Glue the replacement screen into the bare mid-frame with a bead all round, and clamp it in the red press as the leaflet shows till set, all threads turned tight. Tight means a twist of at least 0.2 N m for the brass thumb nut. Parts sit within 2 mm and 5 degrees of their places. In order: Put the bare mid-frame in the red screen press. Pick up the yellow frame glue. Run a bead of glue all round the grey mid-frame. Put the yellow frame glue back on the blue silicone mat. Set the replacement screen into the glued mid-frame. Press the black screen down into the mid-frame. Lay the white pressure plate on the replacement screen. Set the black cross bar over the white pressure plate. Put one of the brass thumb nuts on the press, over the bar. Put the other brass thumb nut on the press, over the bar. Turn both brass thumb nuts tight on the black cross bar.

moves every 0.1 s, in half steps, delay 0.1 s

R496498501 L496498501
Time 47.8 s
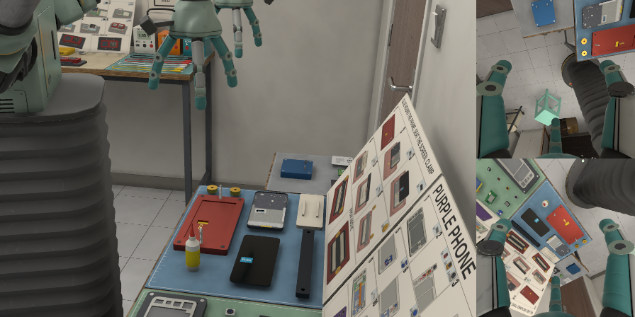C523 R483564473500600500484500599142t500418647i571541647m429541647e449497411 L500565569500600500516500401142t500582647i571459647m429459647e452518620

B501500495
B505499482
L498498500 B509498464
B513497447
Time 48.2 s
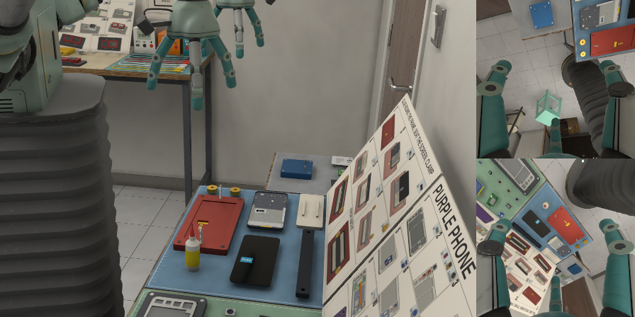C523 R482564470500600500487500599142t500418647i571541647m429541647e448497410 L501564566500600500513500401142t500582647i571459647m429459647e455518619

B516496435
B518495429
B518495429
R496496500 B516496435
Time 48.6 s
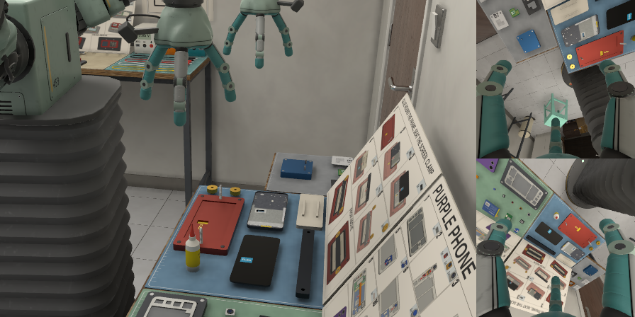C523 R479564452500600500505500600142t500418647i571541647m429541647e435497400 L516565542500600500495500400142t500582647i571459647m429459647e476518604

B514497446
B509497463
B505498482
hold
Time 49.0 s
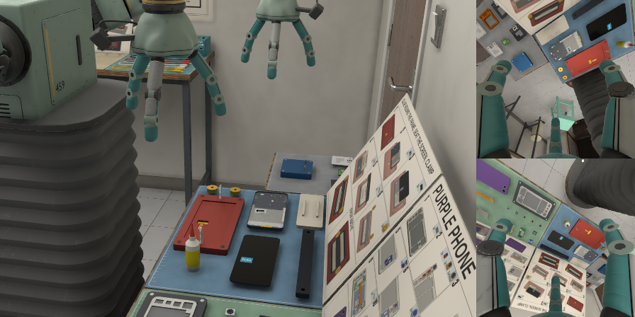C523 R474564438500600500518500598142t500418647i571541647m429541647e422497392 L522565522500600500482500402142t500582647i571459647m429459647e494518588

hold
hold
hold
hold
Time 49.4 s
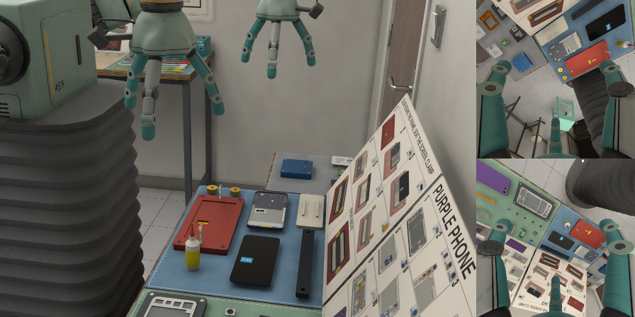C523 R474564438500600500518500598142t500418647i571541647m429541647e422497391 L522564523500600500482500402142t500582647i571459647m429459647e495518587

hold
hold
hold
hold
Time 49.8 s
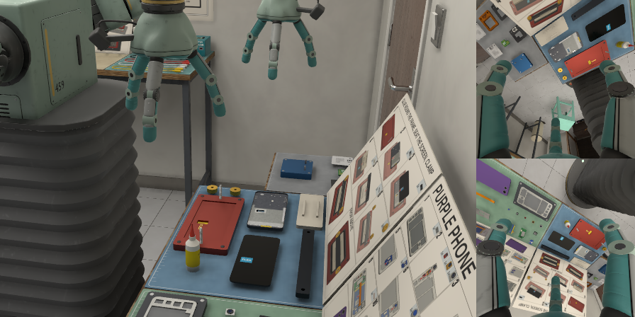C523 R474564438500600500518500598142t500418647i571541647m429541647e422497391 L522565522500600500482500402142t500582647i571459647m429459647e495518587

hold
hold
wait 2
R496496498
R495496491499504498500
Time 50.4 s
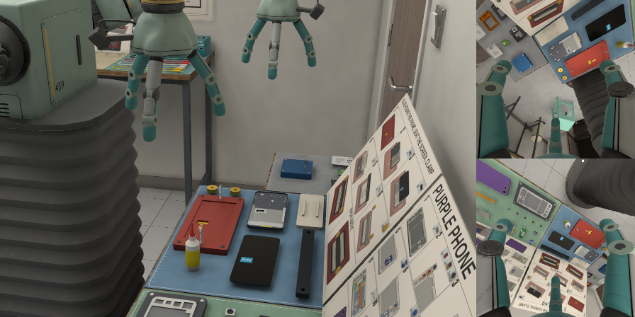C523 R474564438500600500518500598142t500418647i571541647m429541647e422497391 L522565523500600500482500402142t500582647i571459647m429459647e495518587

R494494481499506498500
R493492467498510497500
R491490455500512496500e466502485
R486490443499516494500e455504482
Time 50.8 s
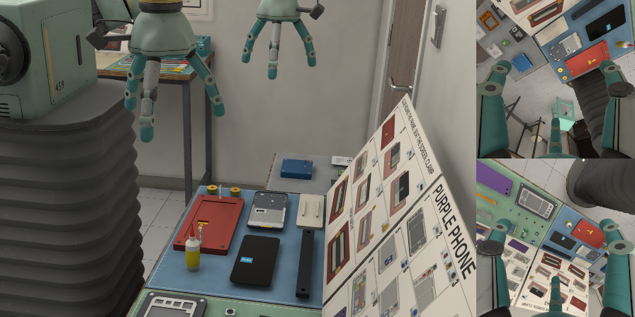C523 R474564436500600500521500598142t500418647i571541647m429541647e420497390 L522565523500600500482500402142t500582647i571459647m429459647e495518587

R483488434501518493500e444506479
R477490426501520493500e437512474
R472492417501522493500e430518470
R466496411502524492500e424524467
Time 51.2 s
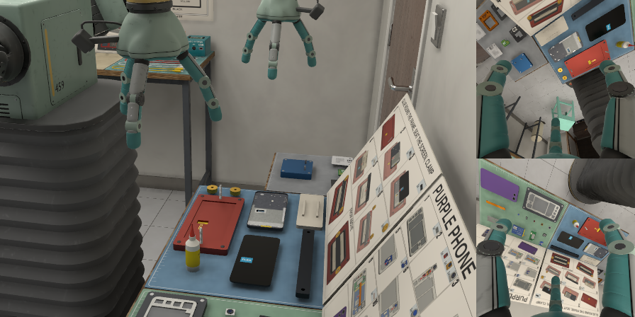C523 R472562426504600500529499596142t500418647i571541647m429541647e411498387 L522565523500600500482500402142t500582647i571459647m429459647e495518587

R462502409504526491500e420532465
R457508407507528492500e415542463
R453516409509526492500e417554462
R452526415512526493500e418564464
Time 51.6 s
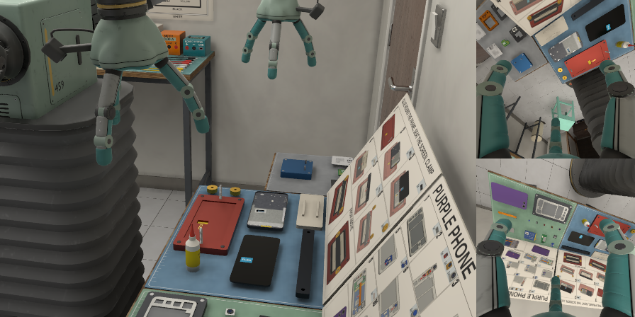C523 R467563413508600501541495591142t500418647i571541647m429541647e399503381 L522564523500600500482500402142t500582647i571459647m429459647e495518587

R451538422515524494500e422576464
R454548432517522493500e430586466
R459560443519518494500e437598466
R465570458520512495500e450606468
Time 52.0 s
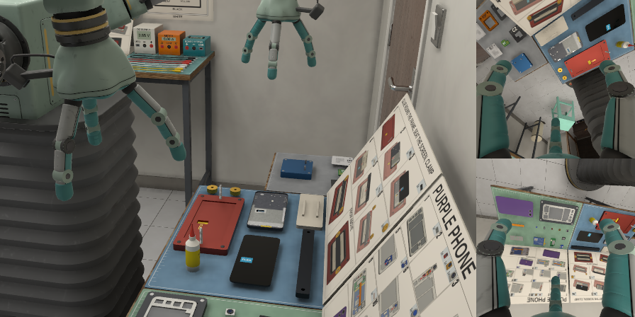C523 R461567400513599508552487585142t500418647i571541647m429541647e386514376 L522565522500600500482500402142t500582647i571459647m429459647e495518587

R475580475523508496500
R484586493524502498500
R500590512527498499500e503622477
R510590529525492500500e521622481
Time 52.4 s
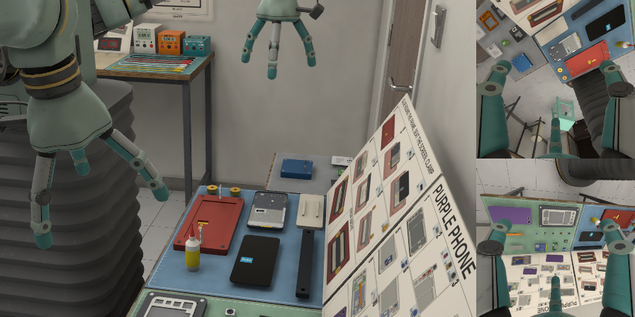C523 R457579395516597519556475579142t500418647i571541647m429541647e378531371 L522564522500600500482500402142t500582647i571459647m429459647e495518587

R522590547524486498500e540626485
R534586564520478498500e559626490
R543578579520474498500e576616496
R551568591515468498500e596606503
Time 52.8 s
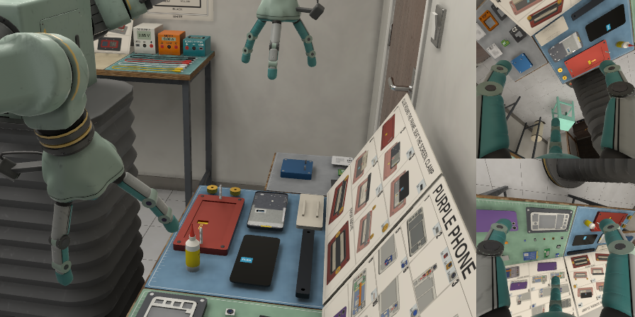C523 R460592400515594532551465578142t500418647i571541647m429541647e382549369 L522565522500600500482500402142t500582647i571459647m429459647e495518587

R560558602511462499500e612590508
R564546609505460497500e623574515
R564534613501458497500e628554519
R562524614497456495500e635536527
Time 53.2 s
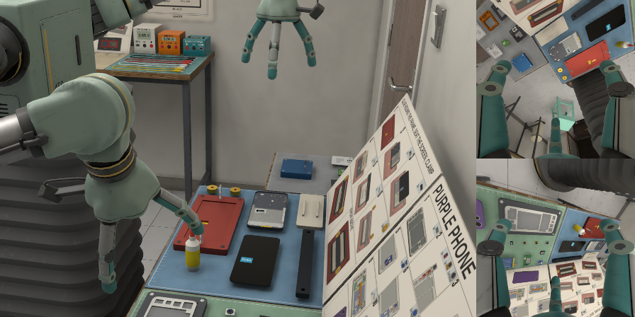C523 R468602414510591541537459583142t500418647i571541647m429541647e396563369 L522565522500600500482500402142t500582647i571459647m429459647e495518587

R558516610493454495500e635518532
R555508605487454493500e635502536
R551502598483456494500e630488539
R544498590478458494500e625472542
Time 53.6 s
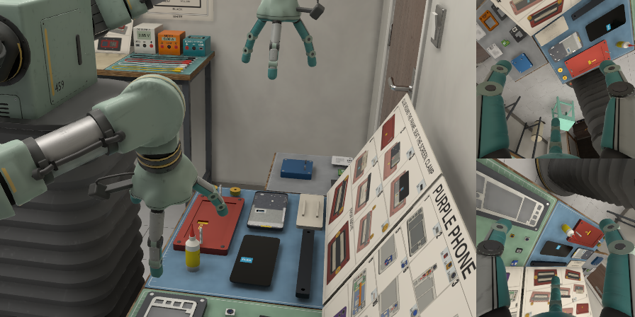C523 R477606430502592540516460590142t500418647i571541647m429541647e415567373 L522565523500600500482500402142t500582647i571459647m429459647e495518587

R539494581476460495500e617462544
R535490570475462493500e606454546
R532488560473464492500e598452548
R527486551473466492500e589446548
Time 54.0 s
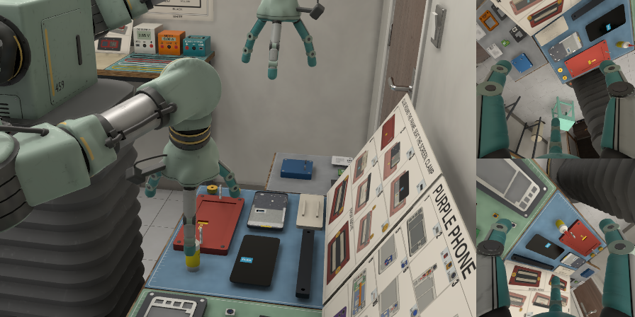C523 R483606442497596529496471595142t500418647i571541647m429541647e433563379 L522565523500600500482500402142t500582647i571459647m429459647e495518587

R524486542473470492500e576444545
R520486535474474494500e568442544
R517484527475478493500e557448539
R516486521478480494500e549454539
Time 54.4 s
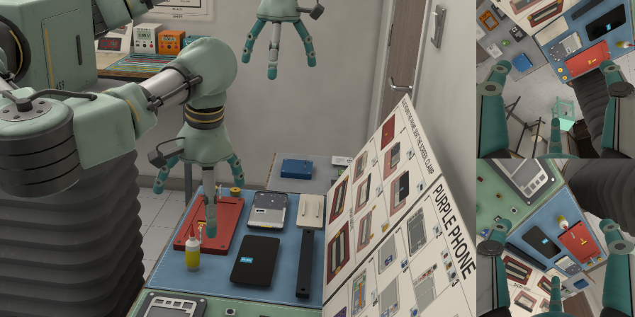C523 R487604448497599515479484596142t500418647i571541647m429541647e445555385 L522564523500600500482500402142t500582647i571459647m429459647e495518587

R513486515481484495500e539458533
R510488510484488495500
R507490508486490496500
R503492505489494497500
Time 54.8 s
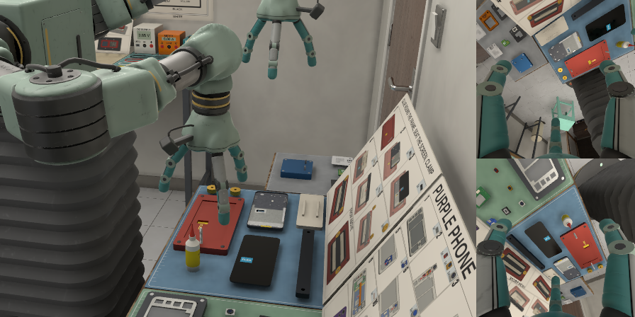C523 R490603450499600505470495595142t500418647i571541647m429541647e451548390 L522564523500600500482500402142t500582647i571459647m429459647e495518587

hold
hold
hold
R498498501
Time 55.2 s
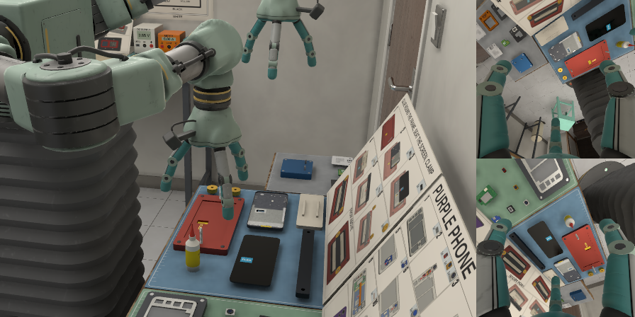C523 R491602451500600500467500594142t500418647i571541647m429541647e453545392 L522565523500600500482500402142t500582647i571459647m429459647e495518587

hold
hold
R497496502
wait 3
R497500502t500501500i499500500m501500500 L496500500500498500500t500499500i499501500m501500500
R487512501t500509500i492496500m508496500 L496516498500488500500t500491500i492505500m508505500
R472530500t500512500i490494500m510494500 L493540492500474500500t500488500i490506500m510506500
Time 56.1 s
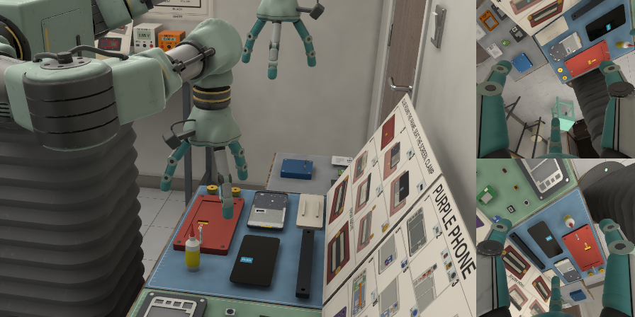C523 R491602451500600500467500594142t500419647i570541647m430541647e453545392 L522565523500600500482500402142t500581647i570460647m430459647e495518587

R452556497t500511500i491494500m509494500 L491578484500448500500t500489500i490505500m510506500
R439574498t500508499i491495499m509495499 L487614477500426500500t500498501i496502501m504502501
R439572498t500506500i491495500m509495500 L484642472500408500500t500487502i480511502m519511502
R452556500t500505500i491495500m509495500 L482658469500398500500t500501499i499501499m502501499
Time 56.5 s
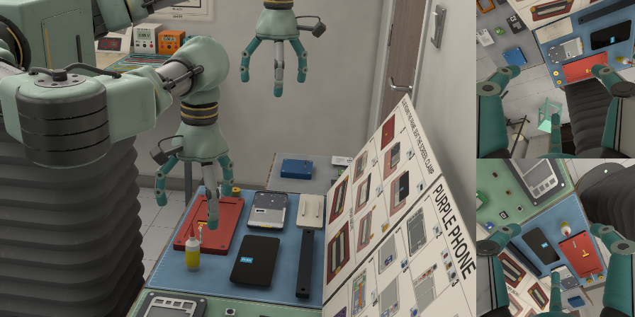C523 R484610450500600500467500594116t500433647i557533647m443533647e451550390 L521576520500600500507500400122t500570648i559466647m441466647e497524586

R469534499502500499500t500506500i490494500m510494500 L481664467499394498500t500501498
Rt500507500i490494500m510494500 L481666467499390498500t500504498
Rt500508500i496498500m504498500 L481668467499390498500i504498499m496498499e510646474
Rt500508500i496498500m504498500 L481668467499390498500t500499500i501499500e502654467
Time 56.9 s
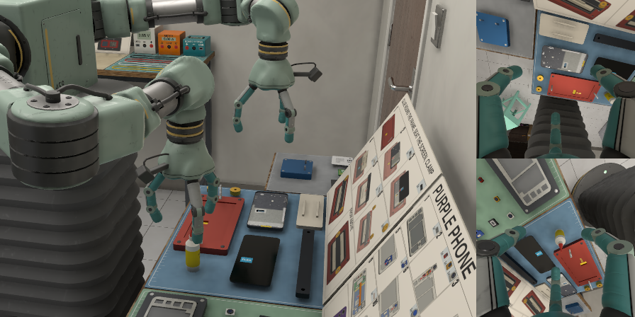C523 R480616450500600500467500594093t500441647i545526647m455526647e448555388 L519600515500600500557500418117t500568646i558467646m443467646e501543584

Rt500508500 L481664467499392498500
Rt500504500i488493499m512493499 L482658469500396500500
Rt500499500i499499500m501499500 L484632477500412500500
Rt500501500 L487602482500432500500
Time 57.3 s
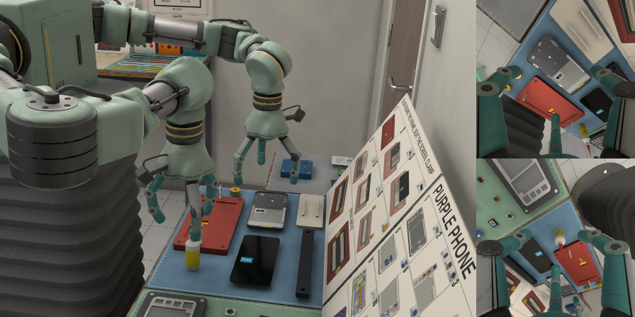C523 R480616450500600501467500594078t500449647i539523646m461523646e448555387 L517625510500600500592500460118t500567646i558466646m442467646e501564579

Rt500502500 L491562489499458498500
L494530494499478498500
hold
hold
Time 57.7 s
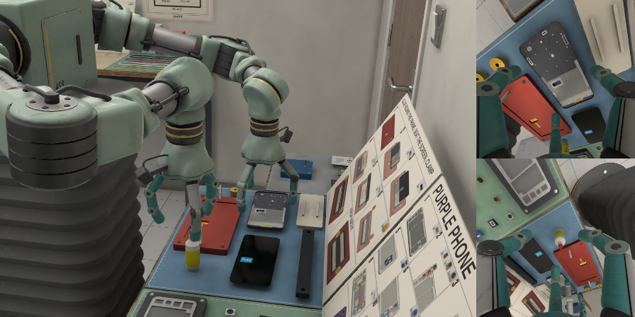C523 R480616450500600501467500594082t500450647i542524647m458524647e448555387 L516635508500600500598500482118t500567646i558466646m442467646e499575577

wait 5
L498496504
L496496505
hold
hold
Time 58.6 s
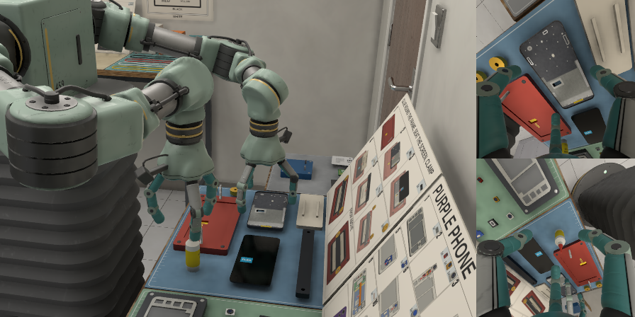C523 R480616450500600501467500594082t500450647i542524647m458524647e448555387 L516635508500600500599500483118t500567646i558466646m442467646e499576577

hold
L498496501
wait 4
L500506504
L504516507
L502528508
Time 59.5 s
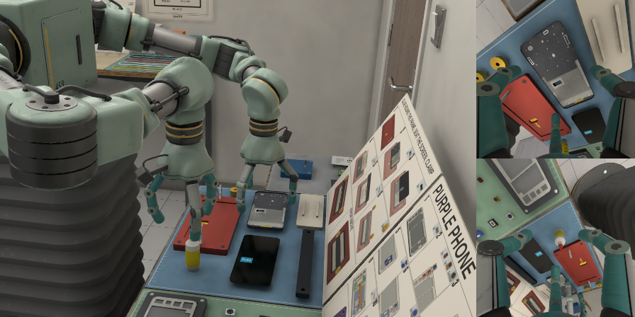C523 R480616450500600501467500594082t500450647i542524647m458524647e448555387 L516635508500600500599500483118t500567646i558466646m442467646e499576577

L502532508
L500530504
L499526503
hold
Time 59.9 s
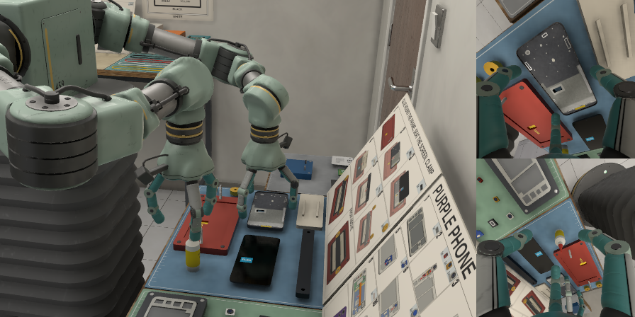C523 R480616450500600501467500594082t500450647i542524647m458524647e448555387 L516640509500600500599500483118t500567646i558466646m442467646e498578577

hold
hold
hold
hold
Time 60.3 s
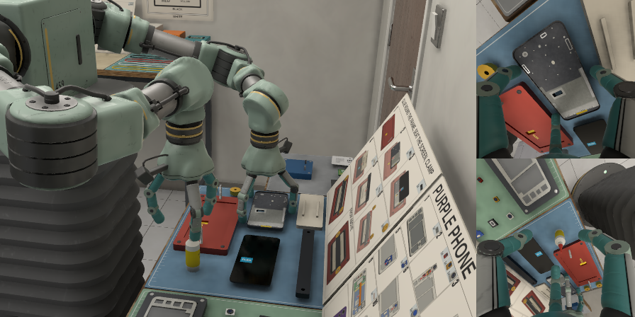C523 R480616450500600501467500594082t500450647i542524647m458524647e448555387 L516642509500600500599500483118t500567646i558466646m442467646e497579577

Lt500489501
hold
Lt500489501
Lt500489501
Lt500489500
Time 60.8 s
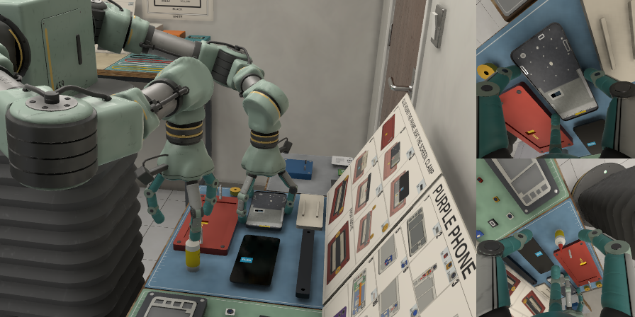C523 R480616450500600501467500594082t500450647i542524647m458524647e448555387 L516642509500600500599500483112t500557648i558466646m442466646e497580577

Lt500489500
Lt500489500
hold
Lt500489500
hold
